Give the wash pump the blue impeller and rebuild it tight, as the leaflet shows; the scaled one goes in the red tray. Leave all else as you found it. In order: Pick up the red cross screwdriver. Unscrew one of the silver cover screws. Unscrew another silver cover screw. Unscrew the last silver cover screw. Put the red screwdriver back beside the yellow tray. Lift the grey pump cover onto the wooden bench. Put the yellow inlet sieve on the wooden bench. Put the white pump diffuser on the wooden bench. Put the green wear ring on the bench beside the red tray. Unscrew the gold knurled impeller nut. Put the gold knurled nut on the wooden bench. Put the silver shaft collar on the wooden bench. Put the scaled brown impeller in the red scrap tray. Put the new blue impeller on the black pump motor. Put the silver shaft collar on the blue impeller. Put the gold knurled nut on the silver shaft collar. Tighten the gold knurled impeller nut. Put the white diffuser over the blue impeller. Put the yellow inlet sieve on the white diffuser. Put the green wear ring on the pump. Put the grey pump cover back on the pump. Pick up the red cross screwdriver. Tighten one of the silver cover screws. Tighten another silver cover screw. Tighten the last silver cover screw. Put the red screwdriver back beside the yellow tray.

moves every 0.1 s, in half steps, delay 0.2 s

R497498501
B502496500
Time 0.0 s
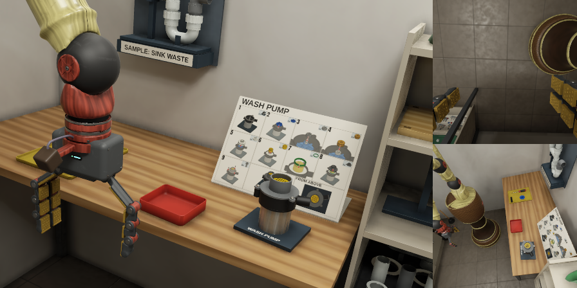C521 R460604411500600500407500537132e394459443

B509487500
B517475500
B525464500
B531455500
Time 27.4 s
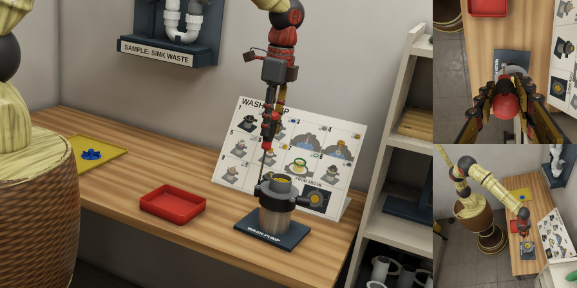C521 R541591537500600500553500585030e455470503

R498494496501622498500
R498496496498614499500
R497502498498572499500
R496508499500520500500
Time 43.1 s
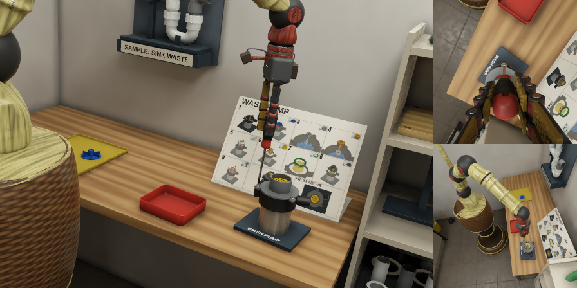C521 R540590537500600500502500600030e455469503

R499494494501620498500
R498494496500620500500
R496496495500622500500
R497498498498614499500
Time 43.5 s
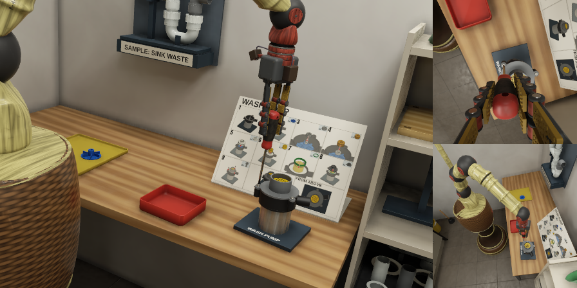C521 R541590536500600500577500563030e455469503

R497502498498572499500
R496508499500520500500
R496506499500456500500
R497502501500408500500
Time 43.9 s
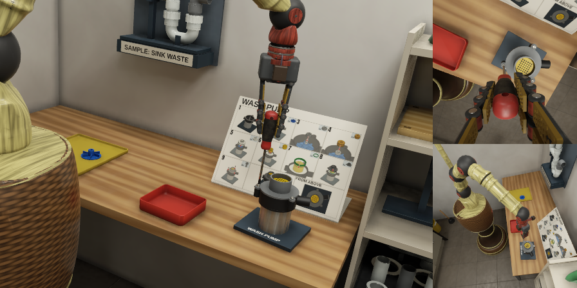C521 R541590536500600500600500495030e455469503

R497502501500384500500
R496502502500378500500
R494502501500376500500
R494502501500376500500
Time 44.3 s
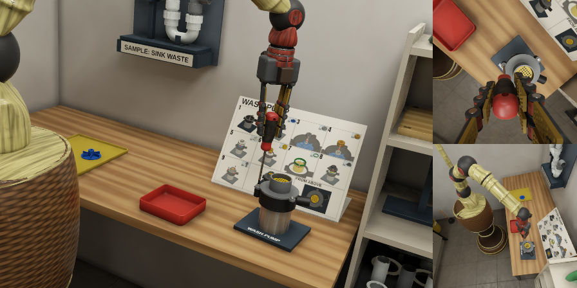C521 R541591536500600500590500545030e456469503

R494502498502378501500
R494502498502378501500
R494502498500378500500
R493502500500376500500
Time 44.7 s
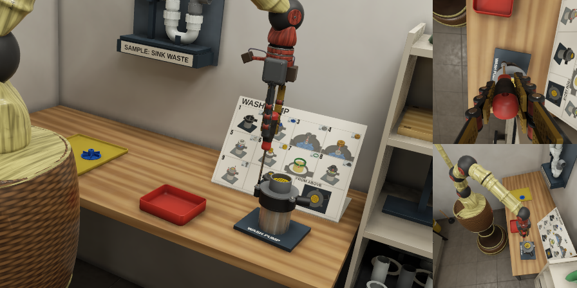C521 R540591537500600500524500597030e456469504

R492502497500376500500
R492502497500378500500
R493502495500378500500
R493502495500378500500
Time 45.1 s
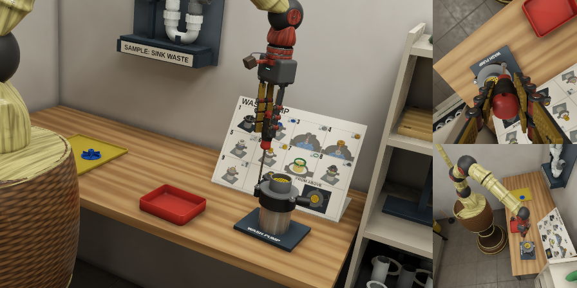C521 R540591537500600500441500581030e455469504

R495502494500376500500
R495502494500376500500
R496502495500378500500
R496502495500378500500
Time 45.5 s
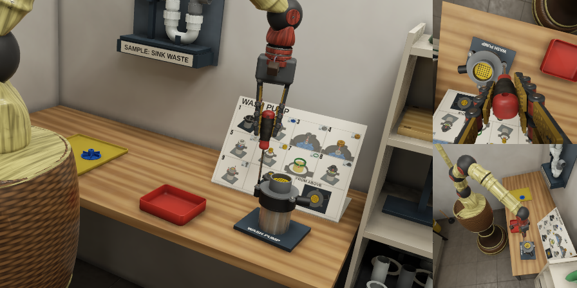C521 R539591537500600500400500507030e455469503

R496502495500376500500
R496502495501376498500
R498502496499378497500
R498502496499386497500
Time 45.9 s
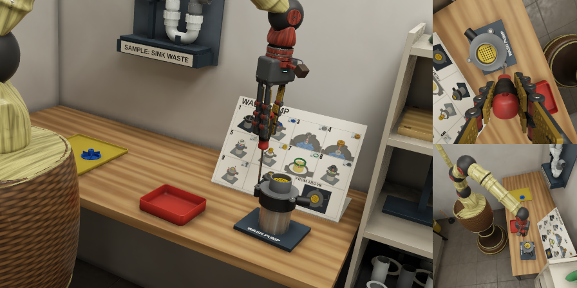C521 R540591536499600500430500428030e455469503

R497502498498426499500
R497502498500468500500
hold
hold
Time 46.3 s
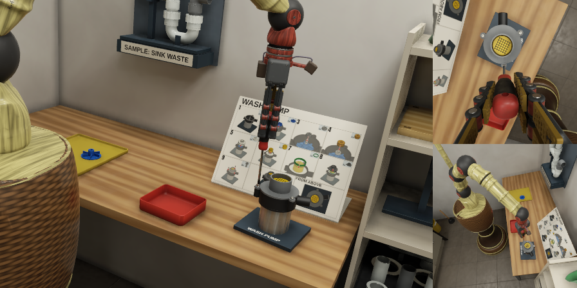C521 R540591536500600500496500400030e455469503

R494494498
R496488499498508499500
R496488499498548499500
R496492499500592500500
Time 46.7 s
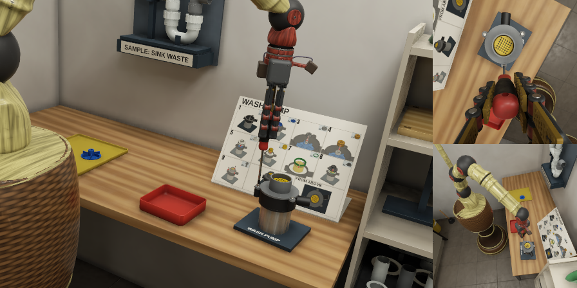C521 R540591536500600500500500400030e455469503

R494494498500616500500
R496494499500620500500
R496496502500620500500
R496496502500620500500
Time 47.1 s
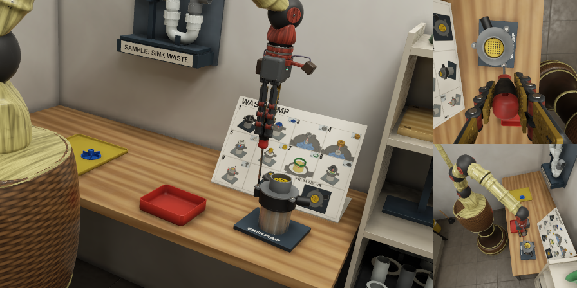C521 R539590536500600500447500415030e455468503

R496496502498620499500
R499496502498620499500
R499496502500622500500
R499496502500622500500
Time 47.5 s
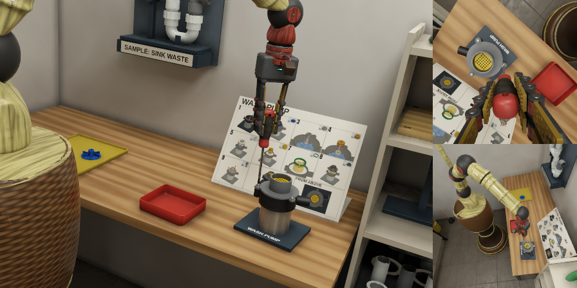C521 R539590536500600500401500485030e454468503

R500496500500620500500
R500496500500620500500
R499494497500620500500
R499494497498622499500
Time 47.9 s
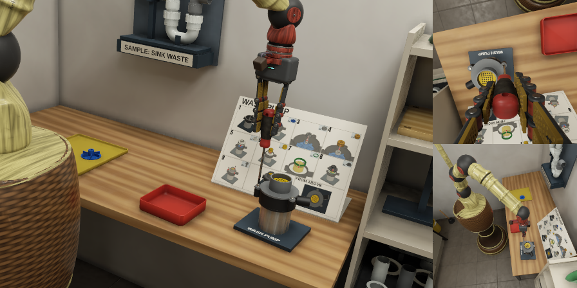C521 R540590537500600500425500566030e455468503

R499496497498622499500
R500496500500620500500
R499496497501620498500
R499494497501620498500
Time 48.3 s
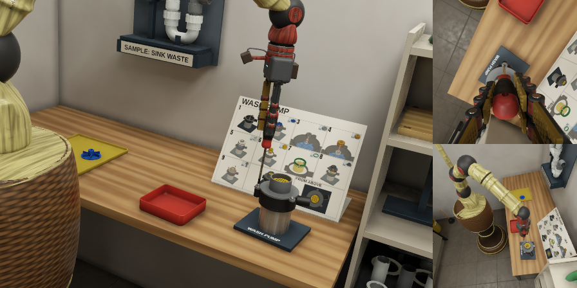C521 R540590537500600500502500600030e455469503

R498496496500620500500
R498496496500622500500
R498496496498622499500
R496496495498612499500
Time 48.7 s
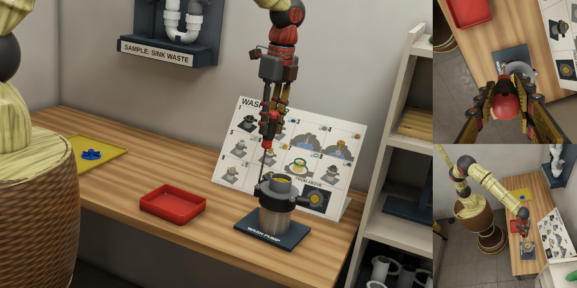C521 R541590536500600500577500564030e455469503

R495502497500572500500
R496508499500520500500
R497506501500456500500
R497502501500408500500
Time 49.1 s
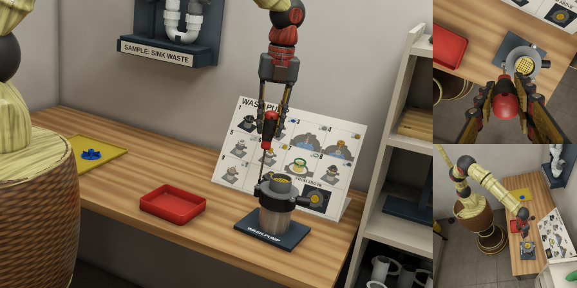C521 R541590536500600500600500495030e455469503

R496502502500384500500
R496502502500378500500
R494502501500378500500
R496502499502378501500
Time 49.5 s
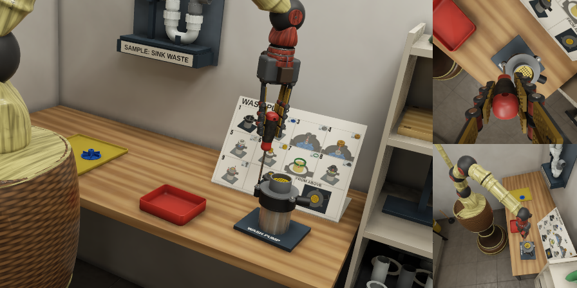C521 R541591536500600500590500545030e456469503

R494502498502376501500
R494502498502376501500
R493502500500378500500
R493502500500378500500
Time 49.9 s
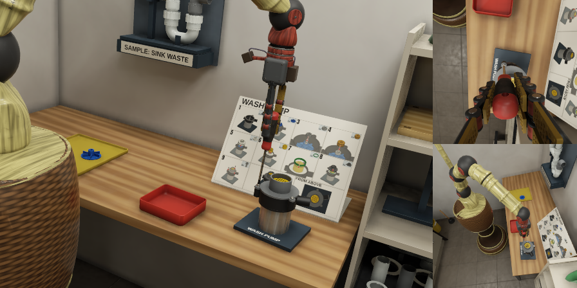C521 R541591537500600500524500597030e456469503

R491502499500376500500
R492502497500376500500
R493502495500378500500
R493502495500378500500
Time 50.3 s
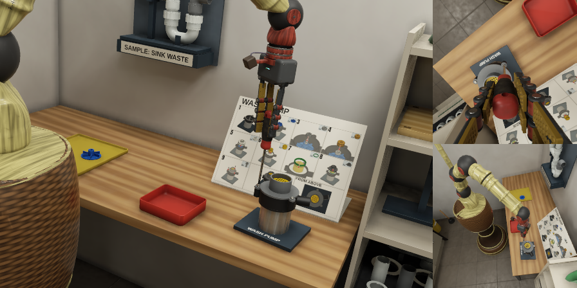C521 R540591537500600500441500581030e455469503

R495502494500378500500
R495502494500376500500
R496502495500376500500
R496502495500378500500
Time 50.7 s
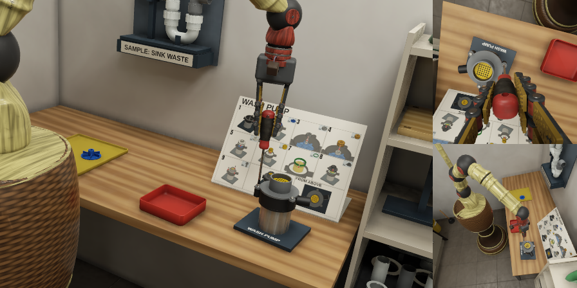C521 R539591537500600500400500507030e455469503

R496502495500378500500
R496502495500376500500
R498502496498376499500
R498502496498386499500
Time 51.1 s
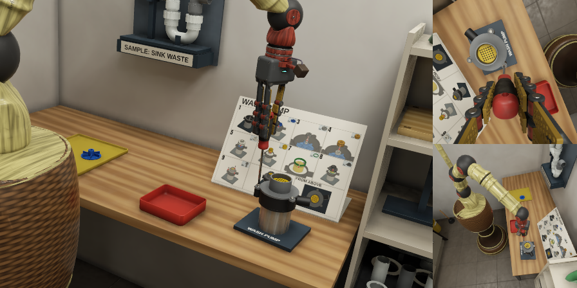C521 R539591536500600501430500429030e455469503

R497502498500426500500
R497502498500470500500
hold
Re499512502
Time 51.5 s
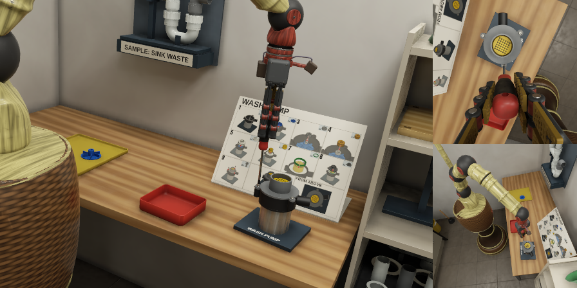C521 R540591536500600500496500400030e455469503

hold
hold
R497488498
R497478498500506500500
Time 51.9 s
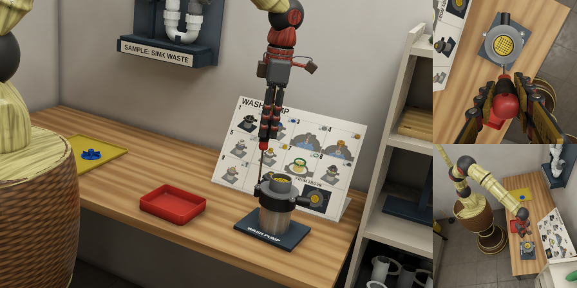C521 R540591536500600500499500400030e455469503

R496474502500546500500
R494480505498590499500
R495484511498614499500
R497484515500620500500
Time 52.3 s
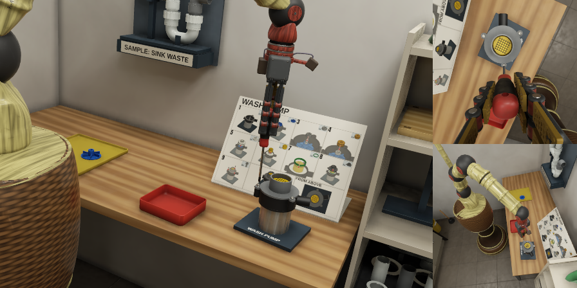C521 R540588536500600500486500401030e454468502

R499486519500620500500
R502486521500620500500
R507486525500620500500
R511486527500620500500
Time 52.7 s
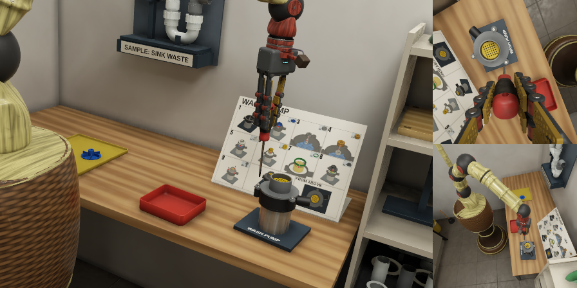C521 R540586539500600500417500444030e453468504

R515486527500620500500
R518486527500620500500
R523486523500620500500
R527486521499620497500
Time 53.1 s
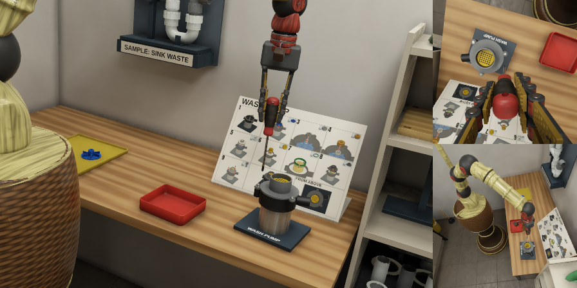C521 R543584545500600500404500527030e456470506

R530490516499620497500
R531494512500620500500
R532496507500620500500
R532496503501620498500
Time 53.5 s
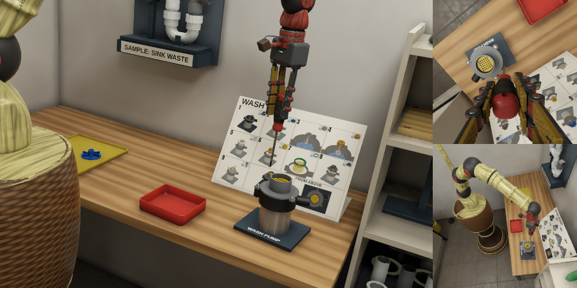C521 R549582549500600500458500591030e460473509

R531496497499620497500
R529494493501620498500
R524496490500620500500
R520496489500620500500
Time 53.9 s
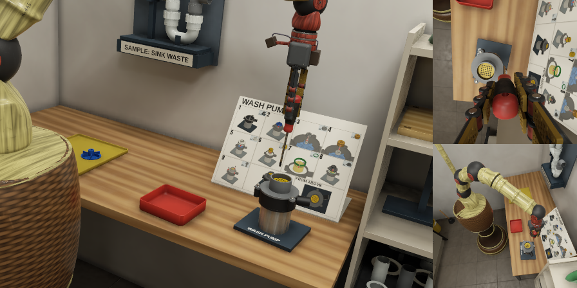C521 R556582550500600500542500591030e465478510

R515496489498620499500
R511494491498620499500
R506496492499620497500
R502496494499612497500
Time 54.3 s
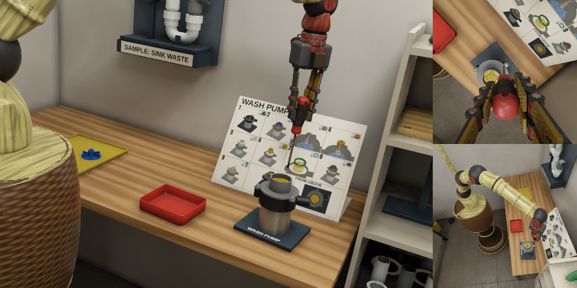C521 R561582548499600500596501527030e468480510

R499500494500572500500
R497504498500528500500
R497506498
hold
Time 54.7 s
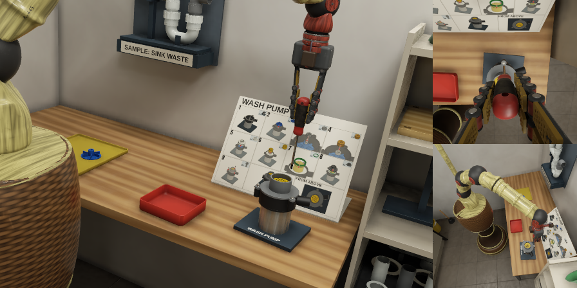C521 R562582547500600500590500456030e469481509

R497494498500500500500
hold
R496498499
R496514499
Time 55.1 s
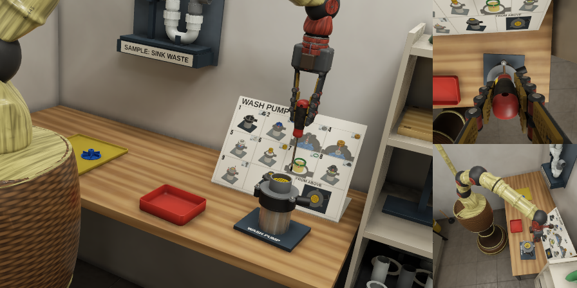C521 R562583547500600500589500454030e469481510

R496528499
R496532499
R496524499
R494516498
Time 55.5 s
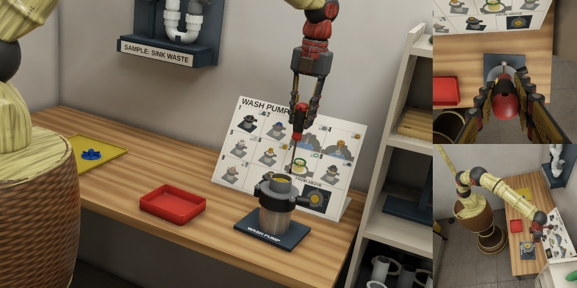C521 R562587547500600500589500454030e470483510

R497512498501494498500
R498504499501454498500
R498500499500408500500
R497500501500384500500
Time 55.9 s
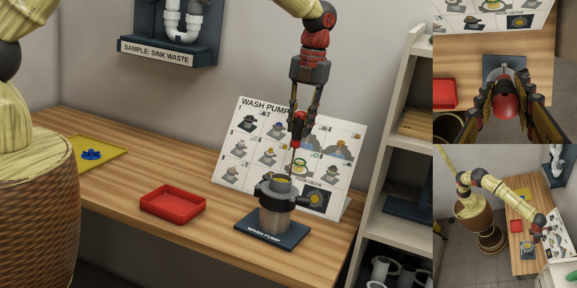C521 R562592547500600500589500455030e471484510

R497500501500380500500
R497500501500380500500
R496500499500380500500
R494500501500380500500
